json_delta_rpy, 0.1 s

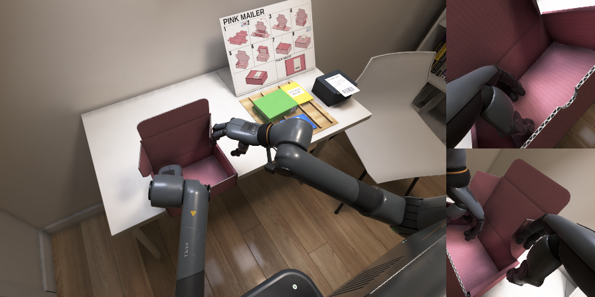R 547 13 912, 36 24 -90, 75 50 43, 48, tips 17 14 124, 26 78 125, 6 79 125, -13 40 67. L 546 180 799, 0 1 -100, -97 25 0, 46, tips 17 -16 124, 26 -79 125, 6 -78 125, -13 -40 66. Base. Camera 167 225 1501, 52 -28 -81, -48 -88 0

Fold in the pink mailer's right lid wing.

{"right": {"position": {"x": -11.6, "y": 3.1, "z": 1.1}, "rotation": {"roll": -1.6, "pitch": 2.7, "yaw": -1.9}, "grip": 0.51, "index": {"index_x": 0.1, "index_y": 1.1, "index_z": -1.0}}, "left": {"grip": 0.51}}
